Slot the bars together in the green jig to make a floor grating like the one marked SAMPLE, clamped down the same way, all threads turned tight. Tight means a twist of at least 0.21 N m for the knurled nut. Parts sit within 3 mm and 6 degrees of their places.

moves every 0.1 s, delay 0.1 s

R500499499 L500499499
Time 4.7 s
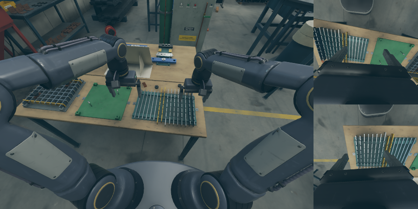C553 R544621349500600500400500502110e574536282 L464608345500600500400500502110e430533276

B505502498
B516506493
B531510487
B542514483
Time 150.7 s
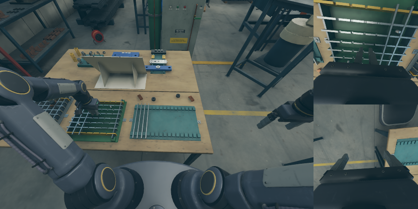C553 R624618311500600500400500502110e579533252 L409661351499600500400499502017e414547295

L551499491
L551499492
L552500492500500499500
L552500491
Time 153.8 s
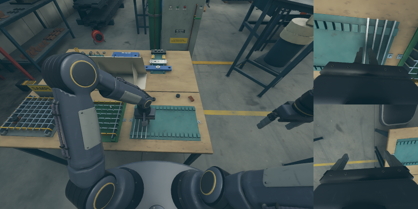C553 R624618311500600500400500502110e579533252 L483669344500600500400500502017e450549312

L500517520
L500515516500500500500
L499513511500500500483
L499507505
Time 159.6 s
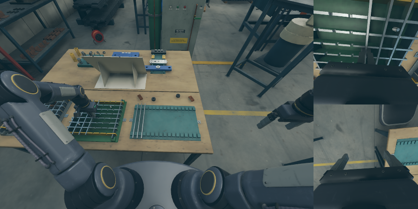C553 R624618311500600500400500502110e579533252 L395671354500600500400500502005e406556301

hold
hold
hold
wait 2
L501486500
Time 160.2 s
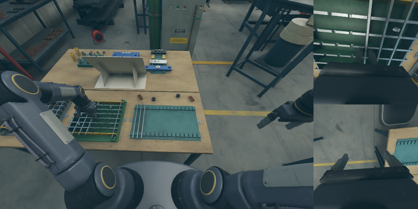C553 R624618311500600500400500502110e580533252 L395672354500600500400500502017e406557302

L506473499
L521471495
L538478492
L548488491
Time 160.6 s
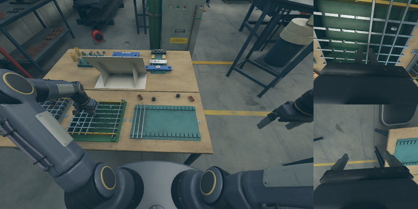C553 R624618311500600500400500502110e580533252 L399664354500600500400500502017e409551297

L553495490
L554499489
L554499490
L555499490
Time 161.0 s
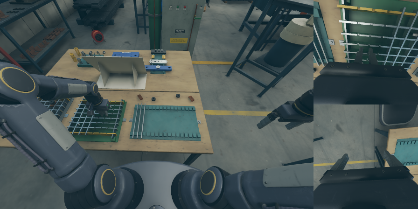C553 R624618311500600500400500502110e579533252 L424661350500600500400500502017e420545296

L554500489e517496505
L554500489
L553499490
L554499490
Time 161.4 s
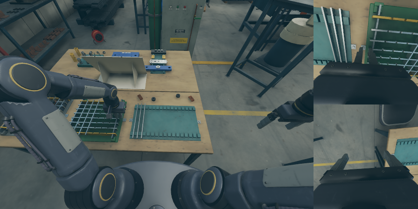C553 R624618311500600500400500502110e579533252 L448661346500600500400500502017e428543299

L553500490
L551504490
L545508490
L530514493
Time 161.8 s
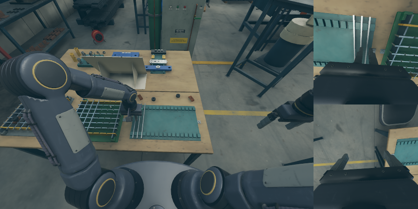C553 R624618311500600500400500502110e579533252 L470662342499600500400499502017e440543304

L516517496
L505513498
L501504499
hold
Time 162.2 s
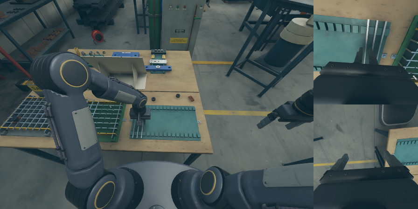C553 R624618311500600500400500502110e579533252 L477667341500600500400500502017e445546307

hold
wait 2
L498500500
hold
hold
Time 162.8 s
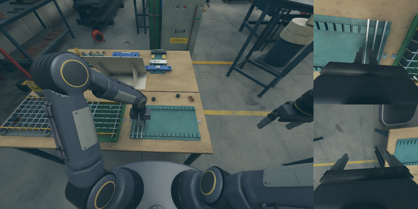C553 R624618311500600500400500502110e579533252 L477667341500600500400500502017e444546308

hold
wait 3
L500505508
L500512517
L500516522
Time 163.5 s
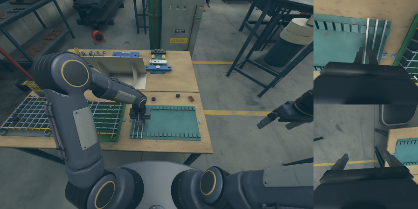C553 R624618311500600500400500502110e579533252 L477669344500600500400500502017e445548311

L500517521
L500516516
L499513511501500500483
L499507505
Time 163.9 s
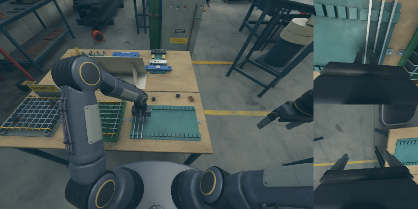C553 R624618311500600500400500502110e579533252 L477676352500600499400500502017e447555317

L499503501
hold
hold
hold
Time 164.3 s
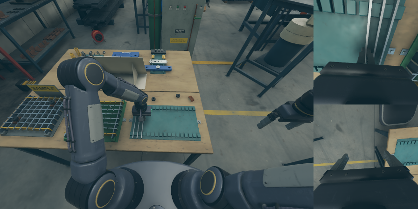C553 R624618311500600500400500502110e579533252 L477678353500600500400500502005e447555318

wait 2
L500487499
L499473499
L495460499
L487458499
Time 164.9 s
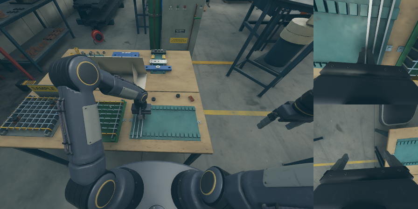C553 R624618311500600500400500502110e579533252 L476670352500600500400500502005e446552315

L470468501
L455482501
L448493501e468497487
L446498501
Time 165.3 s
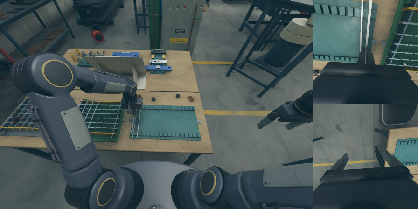C553 R624618311500600500400500502110e579533252 L462659353500600500400500502005e436545305

L446500501
L446499501
L446498501
L446499501
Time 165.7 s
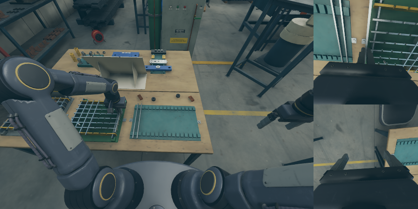C553 R624618311500600500400500502110e579533252 L439659353500600500400500502005e424545300

L446499501
L447500501
L450503501
L457507501
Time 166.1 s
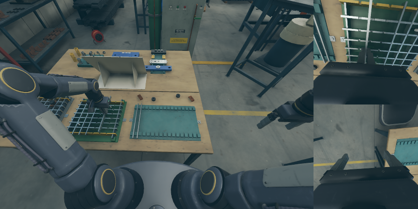C553 R624618311500600500400500502110e579533252 L416659354500600500400500502005e416547297

L471513500
L483516500
L494510499
L499503499
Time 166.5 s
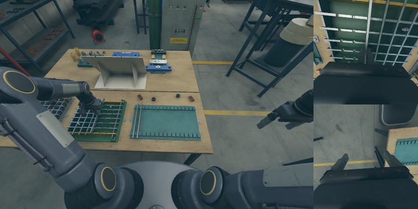C553 R624618311500600500400500502110e580533252 L405665354500600500400500502005e411551299

hold
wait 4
L501499499
hold
hold
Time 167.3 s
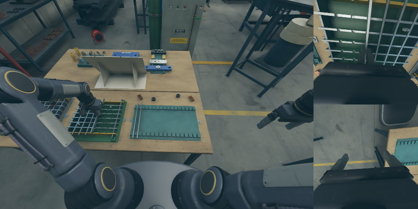C553 R624618311500600500400500502110e580533252 L405665354500600500400500502005e411551299

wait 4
L500503500
L500508500
L499510499
L500509499
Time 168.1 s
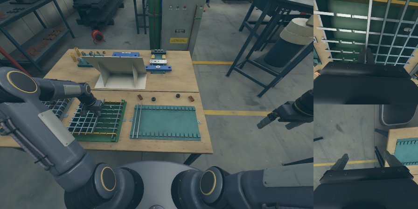C553 R624618311500600500400500502110e580533252 L405668354500600500400500502005e410553300

L500508499
L500507499
L500504499
L500501499
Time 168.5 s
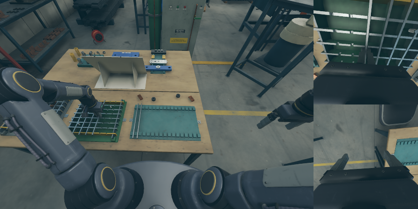C553 R624618311500600500400500502110e579533252 L405671354500600500400500502005e410554302

hold
hold
L500502499500500500512
hold
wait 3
